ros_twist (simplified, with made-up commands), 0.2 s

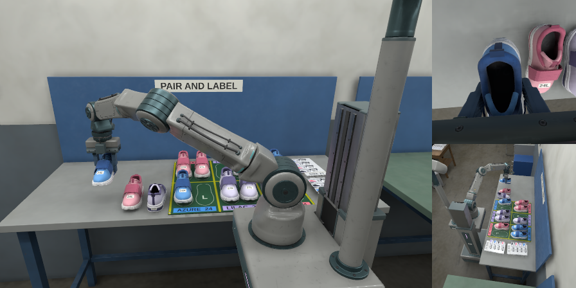R 625 -328 142, 0 0 -100, -100 1 0, 50. Base. Camera 304 646 585, -9 -94 -34, -100 9 1

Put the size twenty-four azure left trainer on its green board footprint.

twist: {linear: {x: -0.069, y: -0.004, z: -0.002}, angular: {x: 0.00, y: 0.00, z: 0.00}}
gripper: {position: 0.038}
cmd_vel: {linear: {x: 0.000, y: 0.000}, angular: {z: 0.00}}
